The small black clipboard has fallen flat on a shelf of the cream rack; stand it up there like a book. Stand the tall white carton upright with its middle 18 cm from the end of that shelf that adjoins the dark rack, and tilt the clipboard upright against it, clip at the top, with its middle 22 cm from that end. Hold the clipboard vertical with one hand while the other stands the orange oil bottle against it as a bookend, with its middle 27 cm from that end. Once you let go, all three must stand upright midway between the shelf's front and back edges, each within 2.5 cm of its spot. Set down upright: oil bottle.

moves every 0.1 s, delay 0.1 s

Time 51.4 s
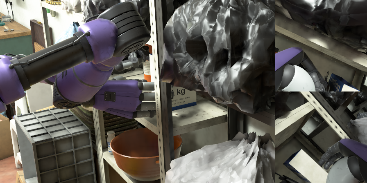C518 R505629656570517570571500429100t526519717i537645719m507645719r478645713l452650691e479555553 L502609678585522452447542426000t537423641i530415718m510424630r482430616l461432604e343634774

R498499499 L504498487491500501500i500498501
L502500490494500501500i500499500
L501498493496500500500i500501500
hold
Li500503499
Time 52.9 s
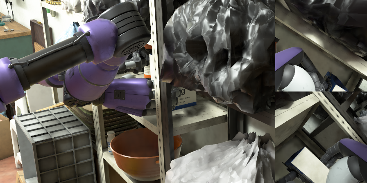C518 R514629661570517570571499429078t527528717i536633720m507633719r478634713l452641691e479555552 L504609673585518450447533422000t537423641i530418717m510424630r482430616l461432604e348637770

R499499499i500495500m500495500r500494500l500496500
Rt499504500i500495500m500495500r500494500l500497500
R499499500t499504500i500495500m500495500r500494500l500496500
Rt500504500i501500500m500495500r500494500l500496500
Rt501500500i500499500m500499500l500494500
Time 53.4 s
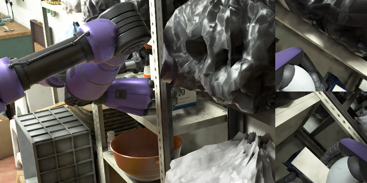C518 R514629660570517569571499429068t526533718i537628720m507626720r478623713l452635691e479554551 L504609673585518450447533422000t537423641i530418717m510424630r482430616l461432604e348637771

Rt500503499i500497499l500490500
Rt500507499i500494499m500498499
Rt501511499i500493499m500497499r500499499
Rt501510499
Rt501510499i500492499m500496499r500498499l500499500
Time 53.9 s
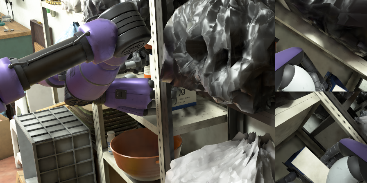C518 R514629660570517569570499429066t526535717i537628719m507626719r478622713l452625691e479554552 L504609673585518450447533422000t537423641i530418717m510424630r482430616l461432604e348637771

Rr500499500
hold
Rm500496499
Rr500499500 L494499506
L487501515
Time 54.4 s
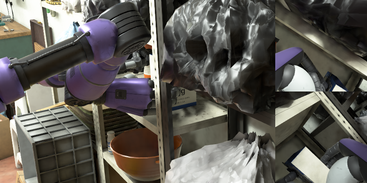C518 R514629660570517569570499429066t526535717i537627719m507626719r478622713l452625691e479554552 L504609674585518450447534422000t537423641i530418717m510424630r482430616l461432604e347637771

L481503524e474498515
Rr500499500 L479504528499499500500e471498515
Rt500510499 L478506529496495500500e474505509
L477508529493490500500e482514501
Rr500498500 L476511529491486500500e489521495
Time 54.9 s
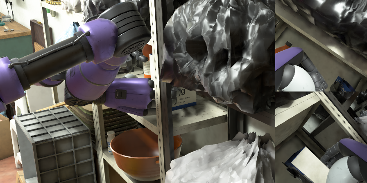C518 R514629660570517569570499429065t526535718i537627720m507626719r478622713l452625691e479554552 L492612689588516455453529417000t537423641i530418717m510424630r482430616l461432604e331638777

L478512529489484500500e496524490
L479512529489484500500e500524488
L479512528489484500500e501529484
L479511528489483500500e501539477
Ri499492499 L480510527490483501500e502542473
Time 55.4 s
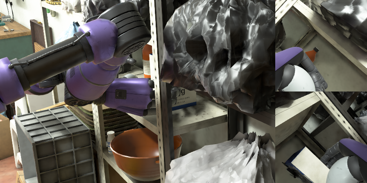C518 R514629660570518569570499429065t526535718i537627720m507626719r478621713l452625691e479554552 L480618707597509480479510403000t537423641i530418717m510424630r482430616l461432604e327652772

L484510522491486501500e503540471
L488507516493489499500e504532475
L493504510496492499500e506519483
hold
hold
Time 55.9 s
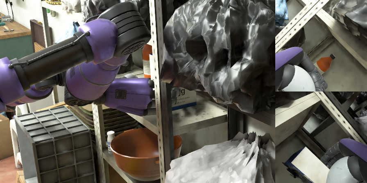C518 R514629660570517569570499429065t526535718i536627720m507626719r478621713l452625691e479554552 L475621716599509494494500400000t537423641i530418717m510424630r482430616l461432604e327664764

L500500499
hold
hold
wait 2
Li500498501
Lt500499507i498484505m500500507r500500501
